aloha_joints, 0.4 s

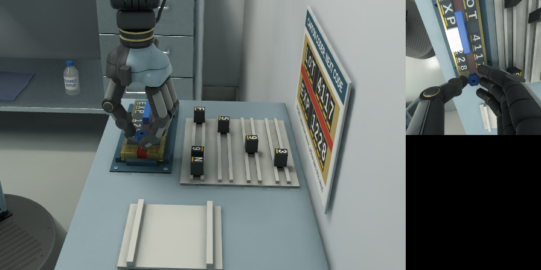R joints -58 71 -66 108 -103 -62 112, 678 129 76, 0 -1 -100, 91 41 0, 23, tips 0 -24 176, 30 16 177, 0 23 179, -30 18 177. Torso joints 629. Base. Camera 1296 -446 572, -54 66 -52, 77 64 2
[-1.009, 1.234, -1.158, 1.889, -1.796, -1.084, 1.961, 0.15, 0.000, -0.024, 0.176, 0.030, 0.016, 0.177, 0.000, 0.023, 0.179, -0.030, 0.018, 0.177, 0.629, 0.000, 0.000, 0.000]

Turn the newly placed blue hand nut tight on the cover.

[-1.007, 1.229, -1.153, 1.889, -1.801, -1.078, 1.893, 0.16, 0.000, -0.025, 0.175, 0.030, 0.016, 0.177, 0.000, 0.023, 0.179, -0.030, 0.018, 0.177, 0.629, 0.000, 0.000, 0.000]
